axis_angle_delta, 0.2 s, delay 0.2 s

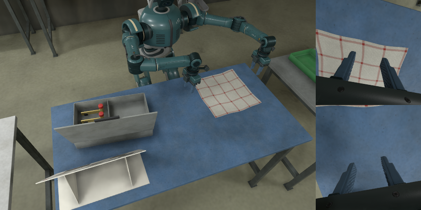R 468 -67 144, -1 -1 -100, 100 1 -1, 50. L 551 386 149, 1 0 -100, 98 -19 1, 50. Base. Camera 1137 -694 1075, -54 33 -77, 51 86 2

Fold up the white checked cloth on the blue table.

right position: 1.4 9.6 0.4; rotation: 0.03 -0.03 -1.00 7.7
left position: 0.0 0.0 0.0
base: 0.0 0.0 0.0
